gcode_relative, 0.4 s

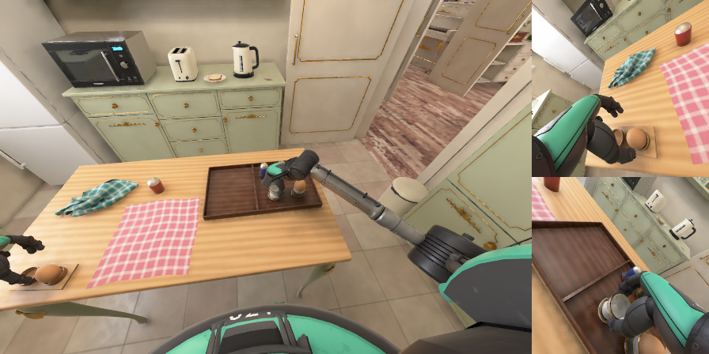R 494 -104 56, -1 0 -100, 93 38 -1, 41, tips 15 17 124, 23 73 125, 6 73 125, -10 43 56, -22 42 51. L 312 554 90, 0 0 -100, -93 -37 0, 69, tips 15 -5 125, 24 -89 125, 6 -89 125, -10 -41 66, -22 -39 60. Base. Head -8 46. Camera 90 -11 566, 67 -10 -74, -14 -99 0

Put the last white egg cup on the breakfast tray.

T1 G91 G1 X0.1 Y0.2 Z-7.6 A0.0 B0.0 C0.0 S26.4
T1 M100 (thumb) -0.8 -5.3 1.0
T1 M100 (index) 0.9 3.0 0.0
T1 M100 (middle) -0.8 4.5 0.8
T1 M100 (ring) 0.1 -0.2 1.2
T2 G91 G1 X0.0 Y0.0 Z0.0 A0.0 B0.0 C0.0 S69.0
